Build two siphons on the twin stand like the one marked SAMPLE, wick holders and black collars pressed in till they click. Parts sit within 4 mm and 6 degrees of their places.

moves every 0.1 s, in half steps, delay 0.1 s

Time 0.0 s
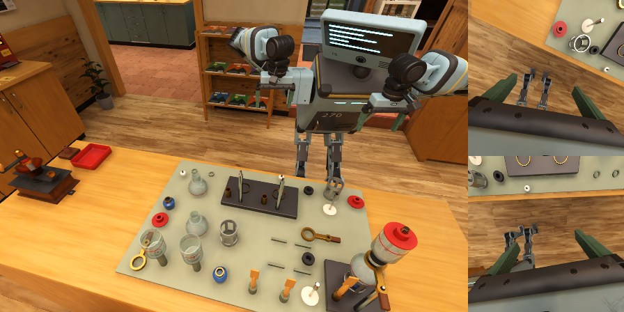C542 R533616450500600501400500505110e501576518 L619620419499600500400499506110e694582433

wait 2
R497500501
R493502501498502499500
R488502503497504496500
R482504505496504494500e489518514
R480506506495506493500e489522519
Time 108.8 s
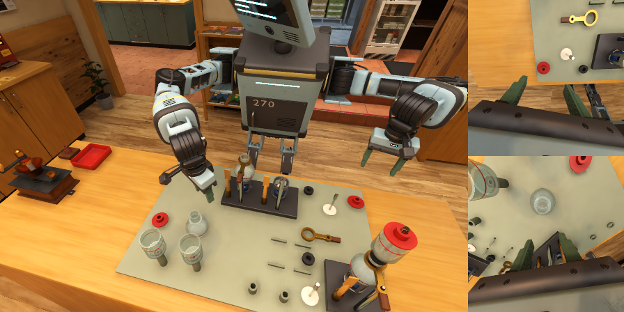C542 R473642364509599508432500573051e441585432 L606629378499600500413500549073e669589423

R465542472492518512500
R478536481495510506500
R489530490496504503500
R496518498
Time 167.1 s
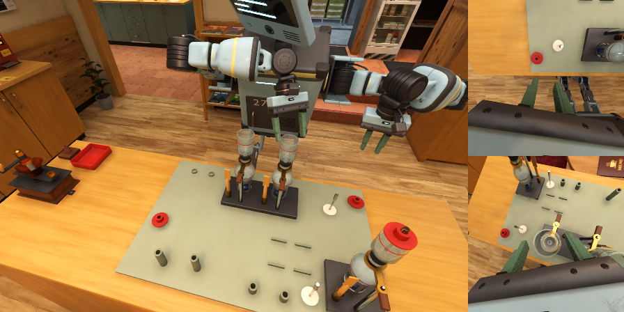C542 R539609391514587453405499470072e456559436 L601618389499600499410499544030e667588420

R442434523510504503500 L458572471498468499500
R420460532512506503500 L458576471500466500500e475512473
R407488537513506504500 L460576472500468500500e474518472
R401508539516506503500 L464576474499470502500e473522474
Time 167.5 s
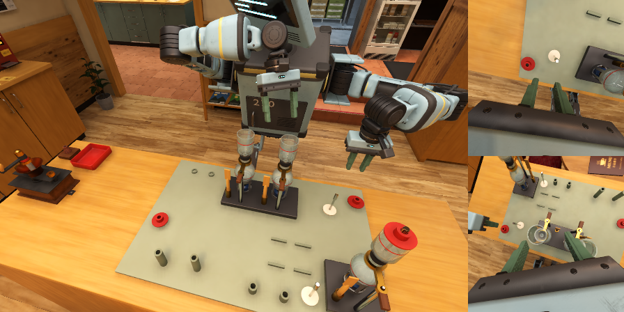C542 R528593396511590458404499473072e448555442 L591635382499600500402499520030e661591414

R403520540516506503500 L470572479499474502500
R403522540515508505500e430518544 L479558483498480499500
R404524538515508505500e433520547 L488546492500490500500
R404524538516506503500e432528549 L495534496499496502500
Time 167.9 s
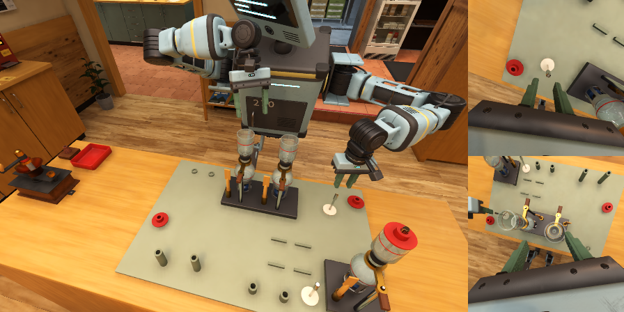C542 R507596404507594468403500477072e432559450 L584650377499600500400499501030e656596409

R406524539516506503500e434534550 L496522498
R406524539514508502500e442534552
R403524540514508502500e446534556 L500502500
R403524540516506503500e449534560
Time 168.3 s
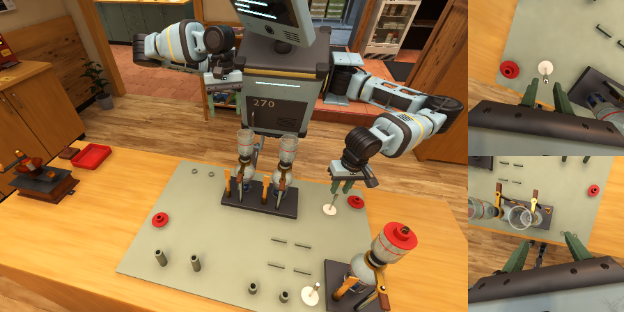C542 R486601413504597478402500482072e418566462 L583655377498600500400498499030e655598408

R403522540516506503500e454532562
R403524540516506503500
R407526537514506502500
R409532536514506502500
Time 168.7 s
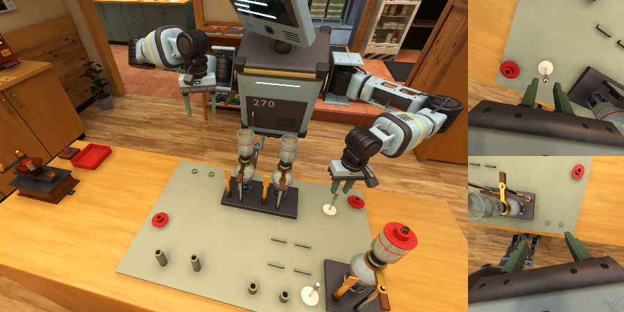C542 R466605422502599489401500487072e408573475 L583655377498600500400498499030e655598408

R423534532513506502500
R441536525510504503500
R461534517505502503500
R479532507504502502500
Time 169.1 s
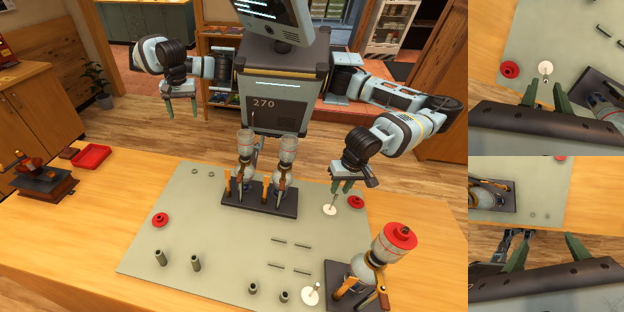C542 R450612428501600497400501491072e402582486 L583655377498600500400498499030e655598408

R490524502
R497510501
hold
hold
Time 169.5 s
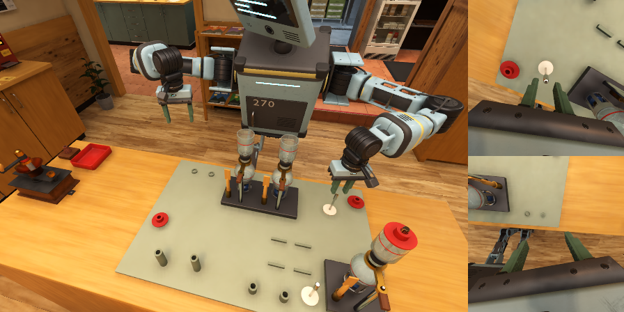C542 R446617430500600500400500492072e401585489 L583655377498600500400498499030e655598408

hold
L500510500
L500520500499498497500
L500526500
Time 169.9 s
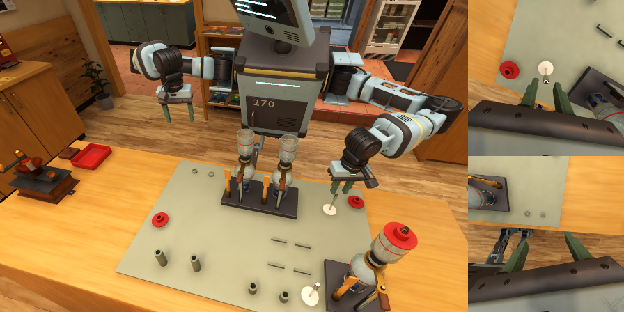C542 R446617430500600500400500492072e401585489 L583656377498600500400498499030e655598408

L498526499500500500500
L500528500
L500528500
L500520500
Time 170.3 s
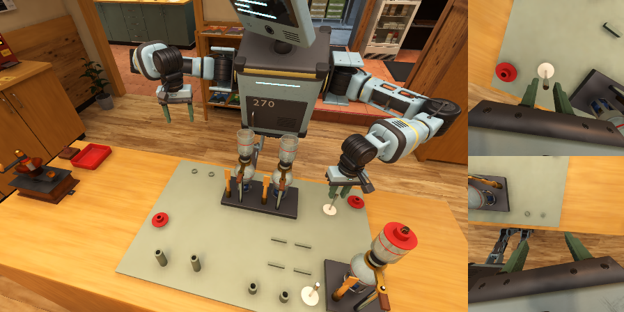C542 R446617430500600500400500492072e401585489 L583662377499600500400499498030e655601408

L500512500
hold
hold
L500498500500500500470
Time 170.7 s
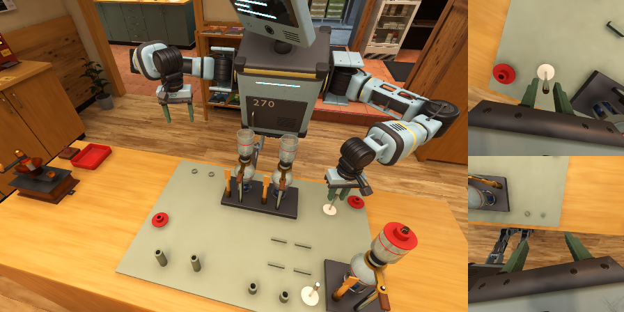C542 R446617430500600500400500492072e401585489 L583665377499600500400499498030e655602408

hold
L500500500
hold
L500498500
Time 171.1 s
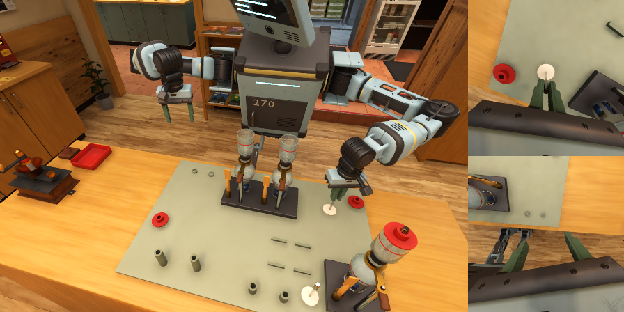C542 R446617430500600500400500492072e401585489 L583664377499600500400499498011e655602408

L500482500
L500460500
L500436500
L500420500500502500500
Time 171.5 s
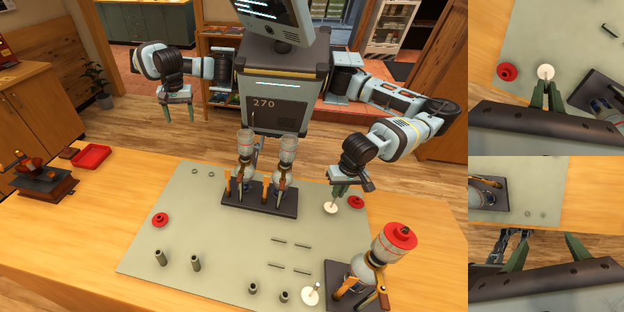C542 R446617430500600500400500492072e401585489 L583659377499600499400499498010e655600408

L498406499500504500500e499456502
L500398500500504500500e496454500
Re501494503 L498392499500504500500e492456498
R500502500 L499396502501504498500e488460497
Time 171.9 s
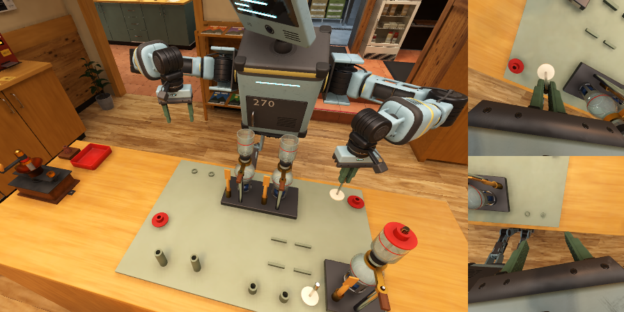C542 R446617430500600500400500492072e401584489 L583641376499600499400499501010e655592408

L493392501500506500500e484454497
L487398505
L474400508500506500500
Re500504500 L461406512501508498500e460436492
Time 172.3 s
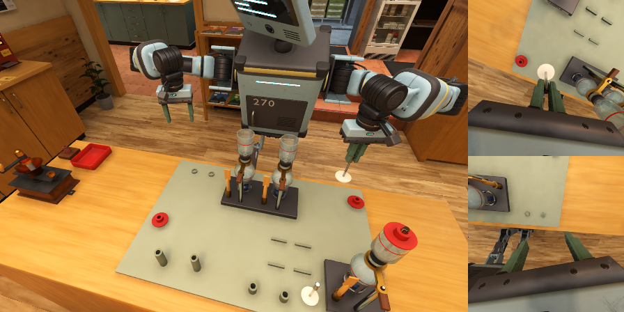C542 R446617430500600500400500492072e401583489 L581615377499600499400499504010e651583408

L446414516500508500500e453418500
L435422520500508500500e445422500
L424432523500510500500e436428500
L419438525499512502500e431436500
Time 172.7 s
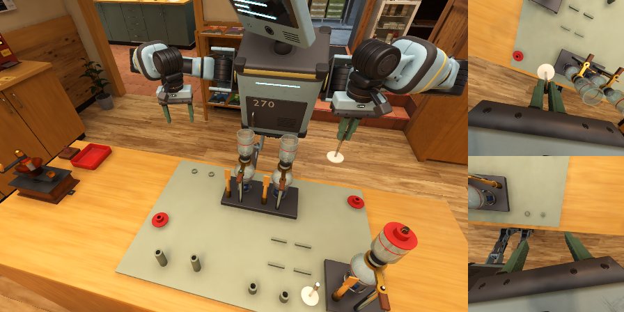C542 R446617430500600500400500492072e401584489 L569598381499600500401499511010e641568406

L414444527500512500500e424450497
L414448527502512501500e420460495
L411452528500512500500
L414464525499510502500
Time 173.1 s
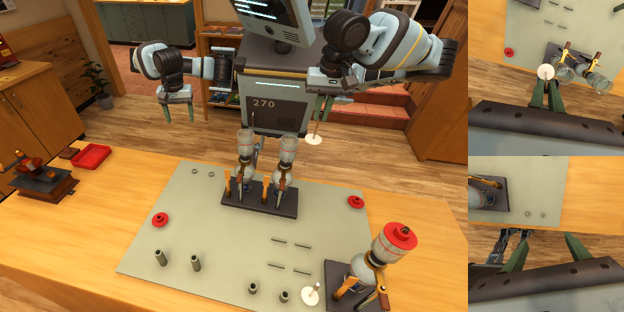C542 R446617430500600500400500492072e401584489 L553587387499600500402499519010e625556406

L430488522499508502500
L450510516
L475526506
L493528501
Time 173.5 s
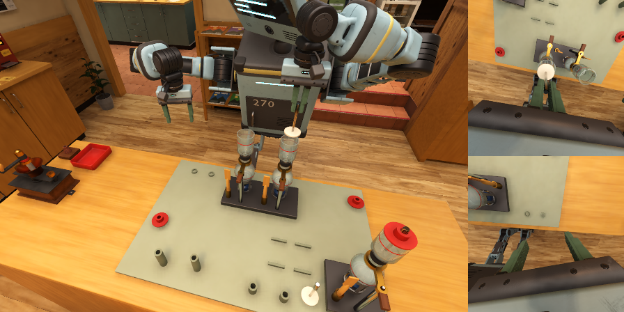C542 R446618430500600500400500492072e401584489 L537584392499600500403499525010e611553406

L500520500
hold
hold
hold
L503506499501500498500
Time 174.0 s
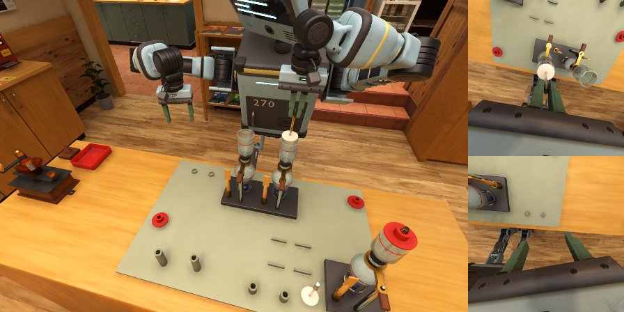C542 R446617430500600500400500492072e401584489 L537587392498600500403498525010e611555404

L503514499e502500501
L501518498
L500518500
L500528500
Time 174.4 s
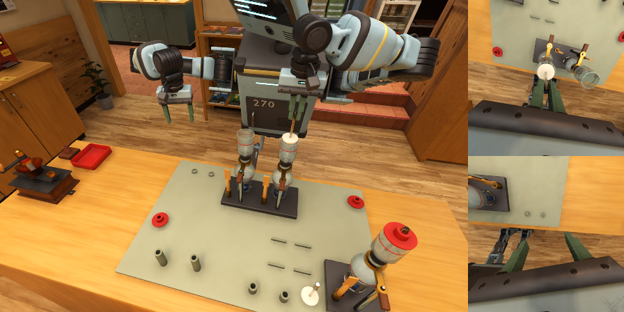C542 R446618430500600500400500492072e401584489 L537590392499600500403499525010e612555404

L500542500
L500550500
L500550500
L500550500
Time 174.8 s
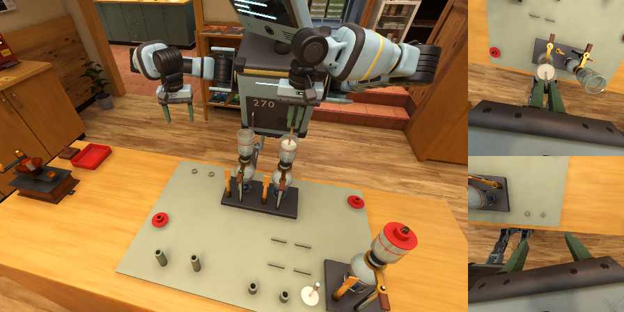C542 R446617430500600500400500492072e401584489 L537598392499600500403499525010e613559402

L500546500e506516492
L500530500e502506496
L500514500
L500506500
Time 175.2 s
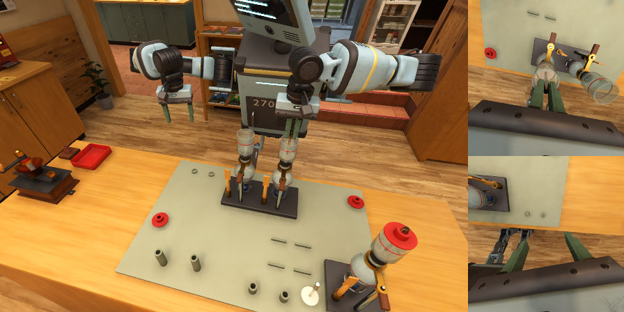C542 R446617430500600500400500492072e401584489 L537607392499600500403499524010e614562401

hold
hold
L500502500501500498515
hold
hold
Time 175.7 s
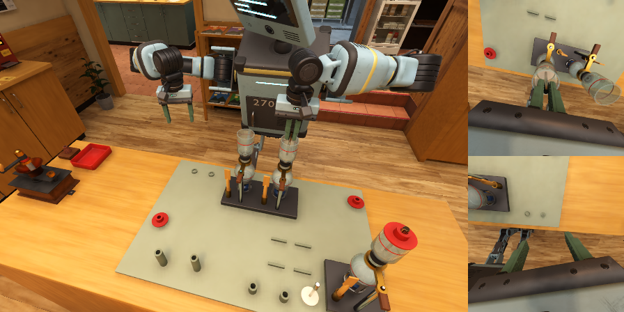C542 R446617430500600500400500492072e401584489 L537607392499600500403499525010e614562400

hold
L500488500
L500468500
L500444500
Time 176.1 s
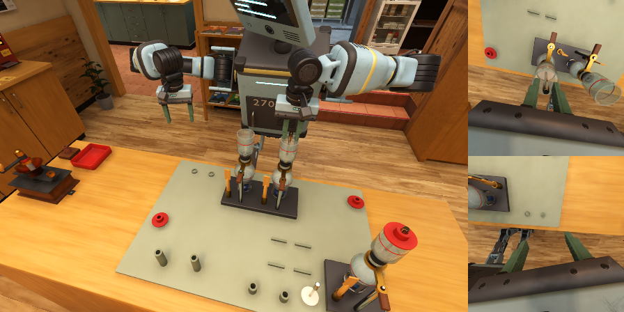C542 R446617430500600500400500492072e401584489 L537607392500600501403500524025e614562400

L503424499499498502500
L521430499497488501500
L548454497496476500500e541476522
L568496493493468501518e566490521
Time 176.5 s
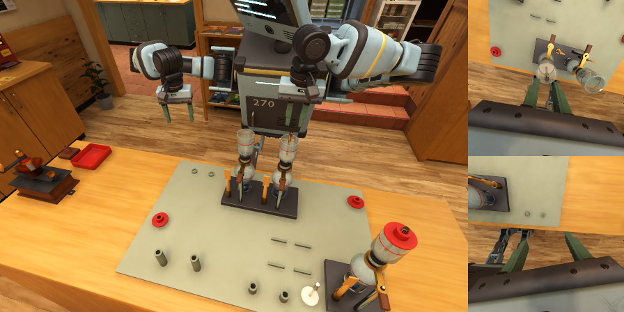C542 R446617430500600500400500492072e401584489 L539593392499600500402499521025e614557403

L575540492493464501500
L575570492494462499500
L572582493494462499500
L570586494494464499500
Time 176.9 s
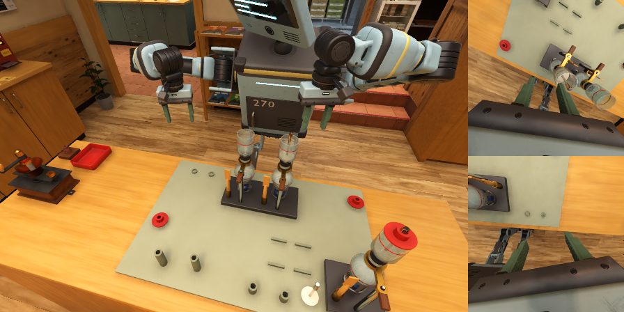C542 R446617430500600500400500492072e401584489 L552597390499600495400499499043e629558406

L571586495492464498500e566534514
L572584493492462498500e564530520
L572584493493462497500
L574586494495464497500
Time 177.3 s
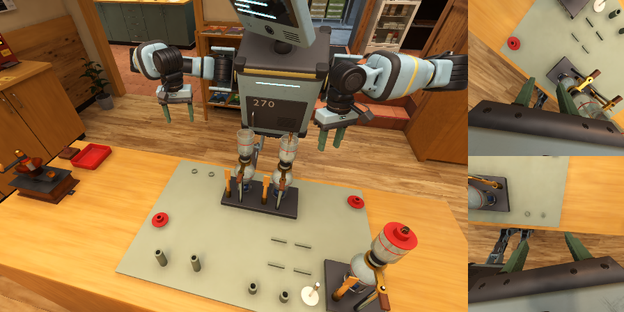C542 R446617430500600500400500492072e401584489 L569617388502599489405499468043e644566409

L571582495495464497500
L573584495494464495500
L573584495494462495500
L571582495494464495500e542542523
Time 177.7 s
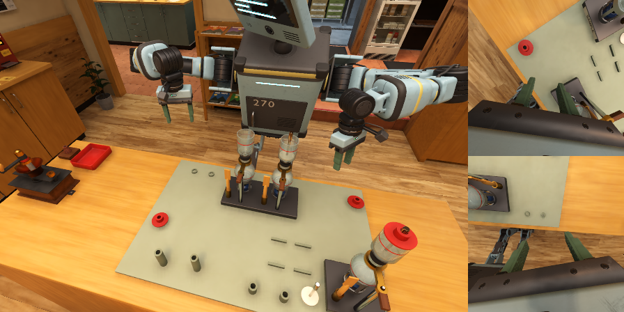C542 R446617430500600500400500492072e401584489 L585636387509599486417499444043e656576413

L574584494495464496500e537538525
L571586495495464496500
L568588497496464494500
L557580497496470494500
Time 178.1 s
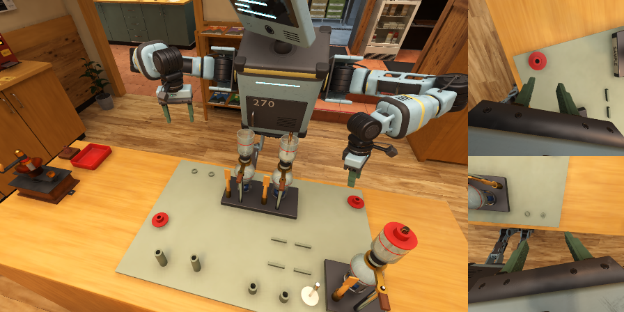C542 R446618430500600500400500492072e401584489 L601654385515598486436499423043e664585418

L541570498495478496500
L527556500497486496500
L515542501
L505524498500498500500
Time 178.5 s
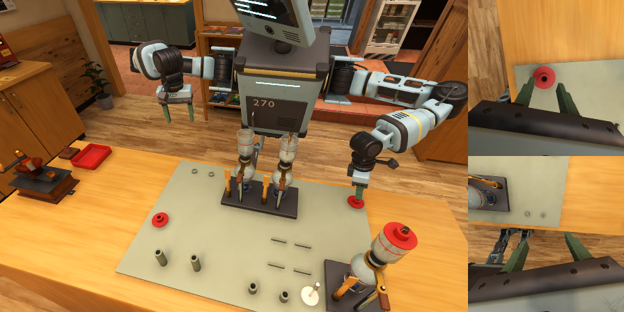C542 R446617430500600500400500492072e401584489 L610670385521597487450499413043e667593420

L501512498
hold
hold
hold
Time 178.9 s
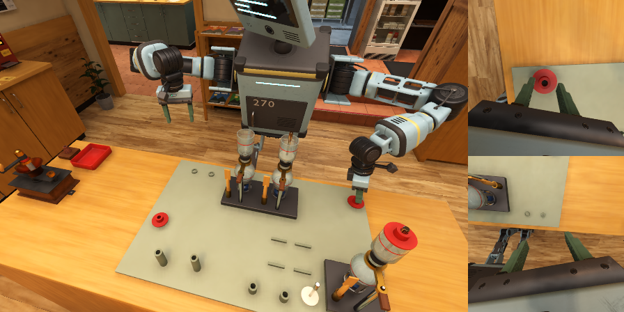C542 R446617430500600500400500492072e401584489 L611673384521597487451499413043e667594419

L504508502
L505518503498502499500
L504526502
L500528500
L499520497e497516496
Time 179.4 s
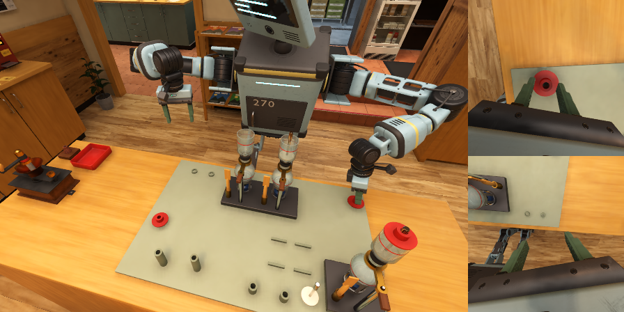C542 R446617430500600500400500492072e401584489 L612676385522597486451499413043e667595419

L500512500
hold
hold
L500500500500500500460
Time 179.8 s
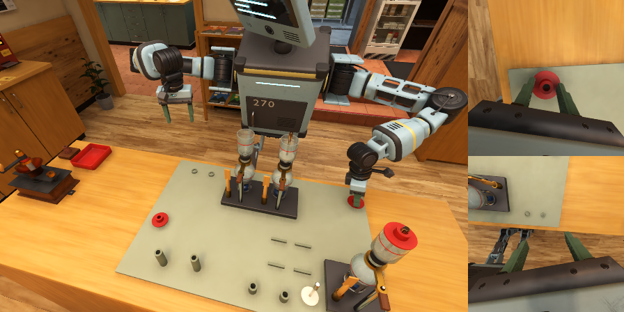C542 R446617430500600500400500492072e401584489 L612680385522597486451499413043e667597419

L500500500501500498460
L501500498501500498460
L500500500500500500472
L500496500
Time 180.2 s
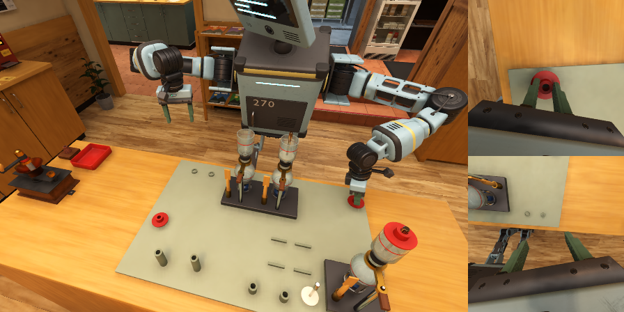C542 R446617430500600500400500492072e401584489 L612680384522597487451499413026e666597418

L500480500
L500458500
L497434501500504500500
L493414501500512500500
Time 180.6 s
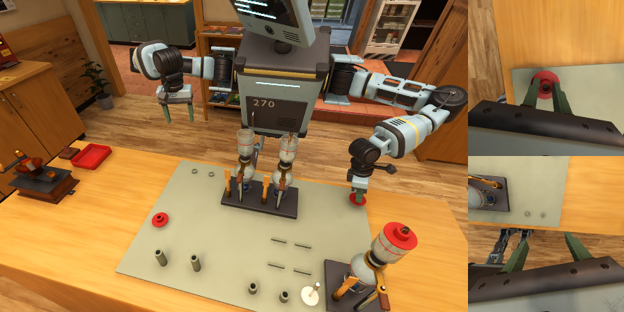C542 R446617430500600500400500492072e401584489 L612673385522597486450499413026e667596420

L485402499500518500500e506464512
L473396500500522500500
L460398501500526500500
L449406504503532499500
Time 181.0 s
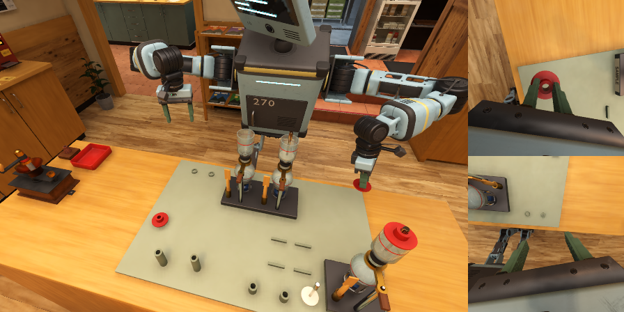C542 R446617430500600500400500492072e401583489 L607652385519597483439498421026e669589422

Re500502500 L437412503503534499500e466452475
L428418503500536500500e457446470
L424424506500538500500
L422428505500538500500
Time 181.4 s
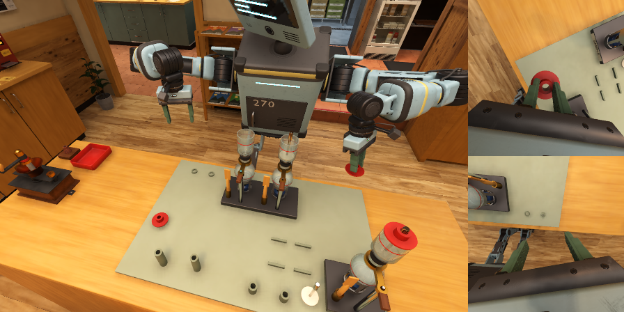C542 R446617430500600500400500492072e401583489 L594633386515597479420499440026e662580417

L422434505500538500500
L420432504500538500500
L421432506500536500500e447454481
L421434506500536500500e441452485
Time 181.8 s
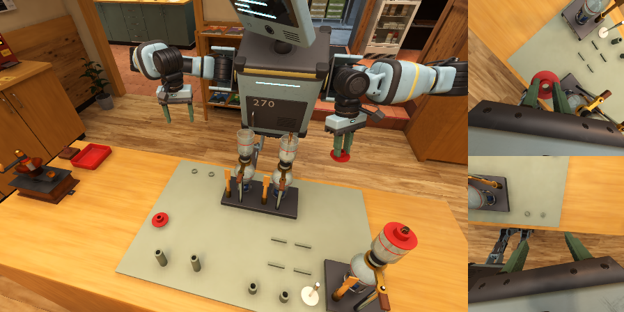C542 R446617430500600500400500492072e401583489 L577619387509597476406500465026e650570411

L421434506499538502500
L420432506501538503500
L420432506502538501500
L421434506500538500500
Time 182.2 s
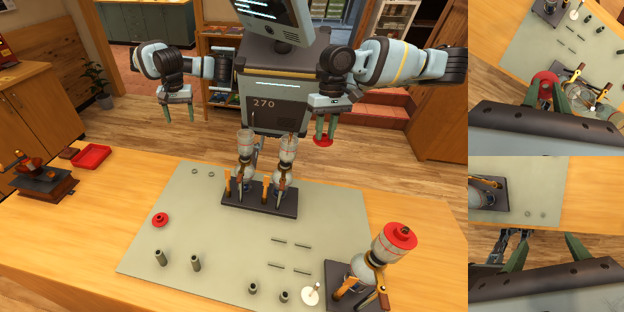C542 R446617430500600500400500492072e401583489 L560604389501597474400499492026e638561408

L421438506500538500500e436468496
L421446506499536502500e436470498
L430468506499528502500
L445494504499518502500
